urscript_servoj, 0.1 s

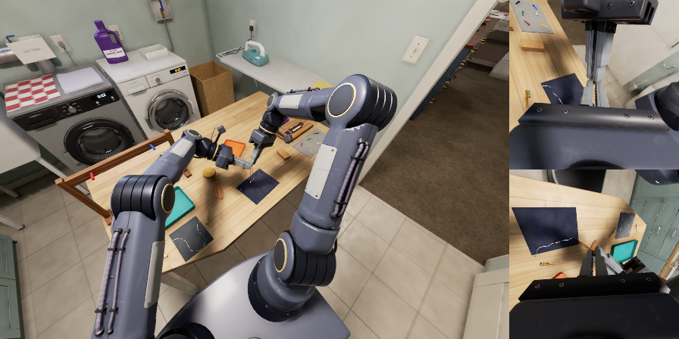R joints 35 24 12 90 6 76 -41, 425 -314 187, -7 56 -83, -26 79 55, 4. L joints -40 79 -17 44 63 85 93, 430 -294 172, -57 -68 -47, -82 44 36, 4. Torso joints 508. Camera 35 -47 717, 51 -37 -78, -58 -82 0
servoj([0.6028, 0.4116, 0.2097, 1.5701, 0.1118, 1.3292, -0.7169]) # right
rq_move(245) # right
servoj([-0.6962, 1.3826, -0.3022, 0.7753, 1.0923, 1.4777, 1.6196]) # left
rq_move(245) # left
set_torso([0.508])

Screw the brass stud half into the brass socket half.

servoj([0.5322, 0.4110, 0.1146, 1.5657, 0.1454, 1.3373, -0.2738]) # right
rq_move(243) # right
rq_move(255) # left
